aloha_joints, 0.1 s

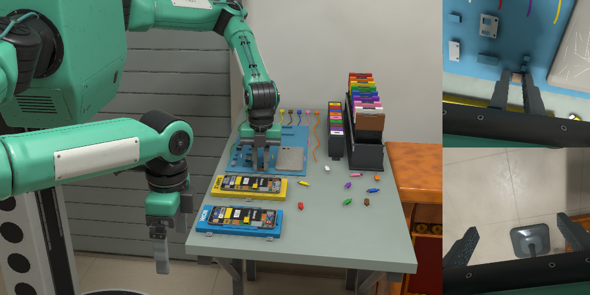R joints 63 79 -79 132 -103 82 -127, 395 -360 149, 0 0 -100, 0 100 0, 110. L joints 76 48 -109 111 70 -68 -19, 484 225 21, -1 0 -100, 100 4 -1, 19. Torso joints 692. Base. Camera 626 -1062 666, -18 89 -41, 98 18 -3
[1.334, 0.835, -1.895, 1.941, 1.220, -1.179, -0.324, 0.17, 1.106, 1.384, -1.372, 2.298, -1.806, 1.435, -2.220, 1.00, 0.692, 0.000, 0.000, 0.000]

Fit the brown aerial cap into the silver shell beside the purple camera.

[1.330, 0.835, -1.896, 1.938, 1.216, -1.176, -0.324, 0.17, 1.106, 1.384, -1.372, 2.299, -1.806, 1.435, -2.220, 1.00, 0.692, 0.000, 0.000, 0.000]
